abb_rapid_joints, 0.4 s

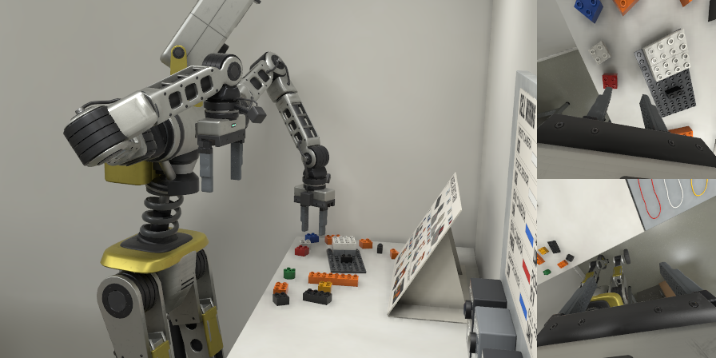R joints 113 68 -78 134 -59 107 -109, 270 -240 370, 0 0 -100, 0 -100 0, 110. L joints 14 112 -65 124 -100 38 -83, 202 460 83, 0 1 -100, 96 -28 -1, 50. Torso joints 475. Base. Camera 934 -1533 687, -39 89 -21, 91 40 1
T_ROB_R: MoveAbsJ [113.1,68.3,-77.6,133.8,-59.3,107.4,-108.8], vmax, fine, tool0;
T_ROB_R: g_MoveTo 110.0;
T_ROB_L: MoveAbsJ [14.3,111.9,-65.1,123.7,-99.6,38.1,-83.0], vmax, fine, tool0;
T_ROB_L: g_MoveTo 49.6;
Set_torso [474.7];
Set_base [0.0,0.0,0.0];

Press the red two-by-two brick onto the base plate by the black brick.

T_ROB_L: MoveAbsJ [13.0,111.8,-74.2,122.5,-105.5,29.1,-69.5], vmax, fine, tool0;
Set_base [0.2,0.1,0.0];
